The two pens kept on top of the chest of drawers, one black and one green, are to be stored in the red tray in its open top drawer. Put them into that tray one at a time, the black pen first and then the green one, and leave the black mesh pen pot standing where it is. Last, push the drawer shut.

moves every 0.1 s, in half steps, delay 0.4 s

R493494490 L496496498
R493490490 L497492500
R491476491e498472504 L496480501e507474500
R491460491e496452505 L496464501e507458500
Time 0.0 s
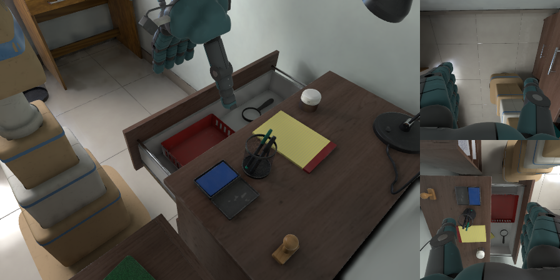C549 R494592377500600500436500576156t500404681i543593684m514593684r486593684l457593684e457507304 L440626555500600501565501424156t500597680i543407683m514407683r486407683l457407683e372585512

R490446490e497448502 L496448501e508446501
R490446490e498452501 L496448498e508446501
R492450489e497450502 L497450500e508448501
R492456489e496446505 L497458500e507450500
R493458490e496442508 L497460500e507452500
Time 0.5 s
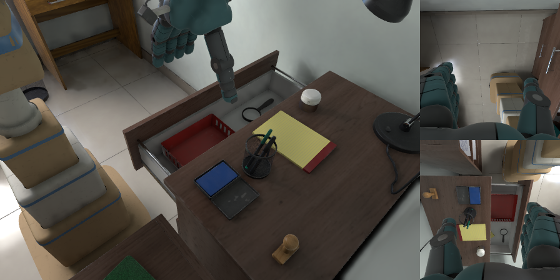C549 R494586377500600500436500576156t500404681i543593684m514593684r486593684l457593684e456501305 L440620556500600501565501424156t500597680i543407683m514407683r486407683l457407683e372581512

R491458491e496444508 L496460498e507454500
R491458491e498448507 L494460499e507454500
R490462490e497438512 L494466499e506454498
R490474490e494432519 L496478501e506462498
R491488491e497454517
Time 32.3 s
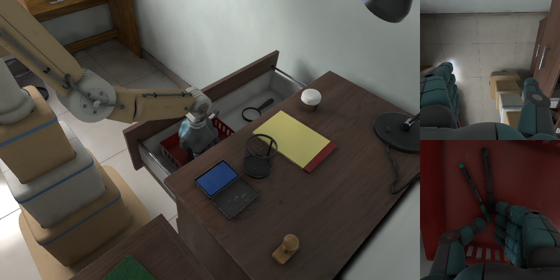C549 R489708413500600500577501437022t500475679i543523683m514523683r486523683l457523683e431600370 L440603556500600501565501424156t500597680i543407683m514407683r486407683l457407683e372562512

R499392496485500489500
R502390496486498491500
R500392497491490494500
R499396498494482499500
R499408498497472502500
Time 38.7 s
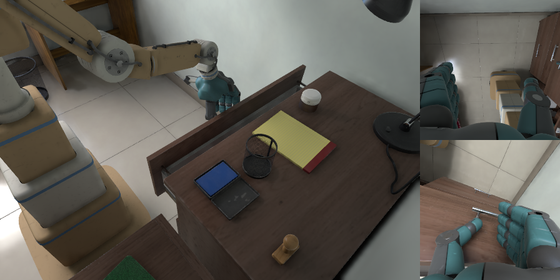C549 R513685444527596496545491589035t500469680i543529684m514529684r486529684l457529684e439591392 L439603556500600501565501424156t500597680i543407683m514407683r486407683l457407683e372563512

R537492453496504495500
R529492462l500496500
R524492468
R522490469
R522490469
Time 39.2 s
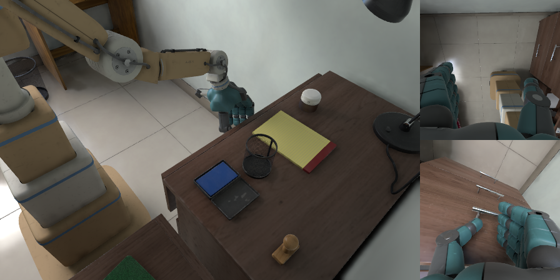C549 R525687430534593488544496590035t500469680i543529684m514529684r486529684l457529684e445589389 L440603556500600501565501424156t500597680i543407683m514407683r486407683l457407683e372563512

R524490468l500496499
R524490468
R524490468
R520490470
R515490477
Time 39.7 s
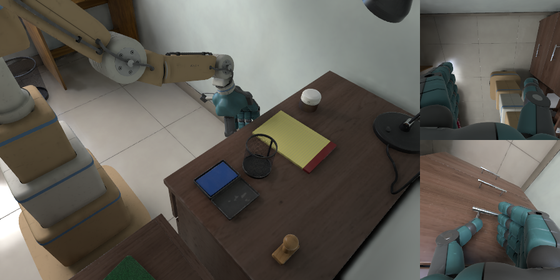C549 R529687425535593487544496590034t500469680i543529684m514529684r486529684l457529684e447588387 L439603556500600501565501424156t500597680i543407683m514407683r486407683l457407683e372563512

Rl500496499
Rl500495499
hold
R510490483t500497500i500502500m500502500r500502500l500498499
R498488497t500492500i500507500m500507500r500507500l500504500
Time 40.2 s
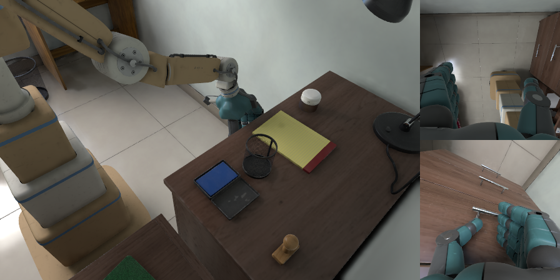C549 R532687422535593487544496590034t500469680i543529684m514529684r486529684l457529684e449587386 L439603556500600501565501424156t500597680i543407683m514407683r486407683l457407683e372563512

R481484519t500497500i500502500m500502500r500502500l500500499
R459470545t500493500i500506500m500506500r500506500l500505500
R439458562t500491500i500509500m500509500r500509500l500508500
R440444564l500508500 L493496500
R446440559
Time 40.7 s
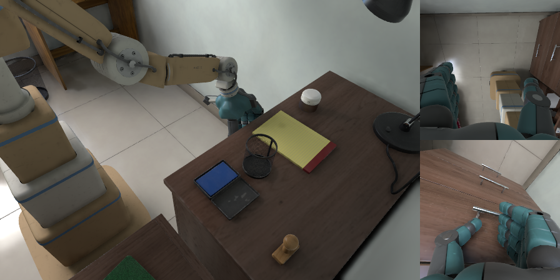C549 R532686423536592487544496589041t500465680i543532684m514532684r486532684l457532684e448588386 L440603556500600501565501424156t500597680i543407683m514407683r486407683l457407683e372563512

R459450545l500502500
R470466530
R485482513
R495492504
L498496497
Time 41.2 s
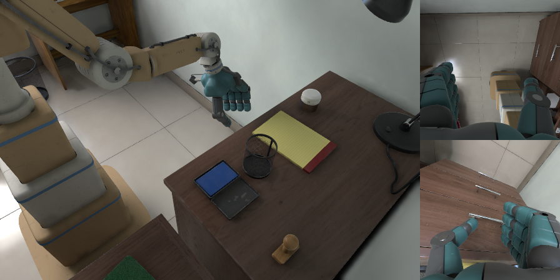C549 R519674438536592487546495589058t500457680i543541684m514541684r486541684l457541684e438593389 L439603556500600501565501424156t500597680i543407683m514407683r486407683l457407683e372563512

hold
hold
hold
hold
hold
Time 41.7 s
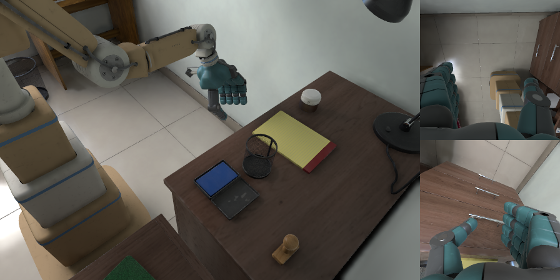C549 R516671441536592486546496589059t500456680i543541684m514541684r486541684l457541684e435593391 L440603556500600501565501424156t500597680i543407683m514407683r486407683l457407683e372563512

hold
hold
hold
hold
hold
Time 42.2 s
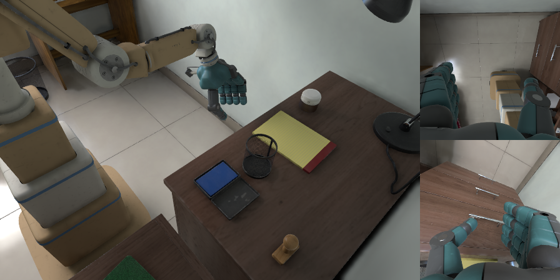C549 R516671441536592486546496589059t500456680i543541684m514541684r486541684l457541684e435593391 L440603556500600501565501424156t500597680i543407683m514407683r486407683l457407683e372563512

done
